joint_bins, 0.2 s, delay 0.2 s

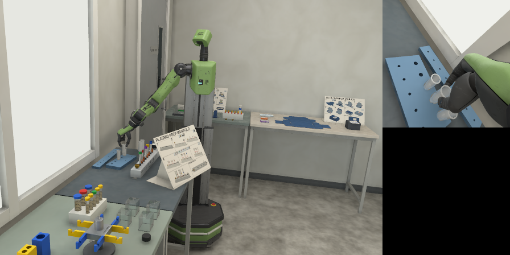R joints 16 36 74 -79 67, 488 -533 108, -3 -1 -100, 26 -96 0, 8, tips 15 30 123, 15 64 125, 7 44 65, -10 42 57. Torso joints 876. Base. Camera 2620 -275 803, -96 8 -25, 7 100 6

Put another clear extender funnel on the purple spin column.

136 121 146 117 104 0 128 128 128 128 128 128 128 129 128 128 129 127 128 128 128 128
